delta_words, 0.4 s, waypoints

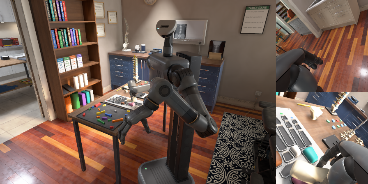R -63 746 1573, 1 100 2, 15 -2 99, 17, tips 16 23 123, 25 68 125, 6 45 63, -14 42 56. L -16 434 575, 0 100 0, 95 0 32, 96, tips 17 13 122, 29 -106 123, 6 -107 125, -18 -107 121. Base. Camera 833, 0 39 92, 100 1 0

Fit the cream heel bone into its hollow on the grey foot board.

R right 51 down 16 away 13 tipaway 1 cw 31 close 15t504519495i498482494m500500500r500500500 L right 0 B500500500
